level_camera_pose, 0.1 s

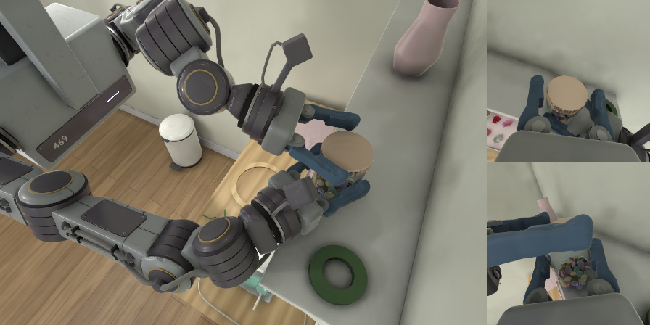R 107 315 196, 81 0 58, 58 0 -81, 60. L 104 269 201, 90 26 -34, -36 0 -93, 72. Base. Camera 1787, -5 83 56, 100 6 0
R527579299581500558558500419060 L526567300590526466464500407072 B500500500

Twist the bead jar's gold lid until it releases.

R527579299581500558558500419051 L527567300575526439437500422072
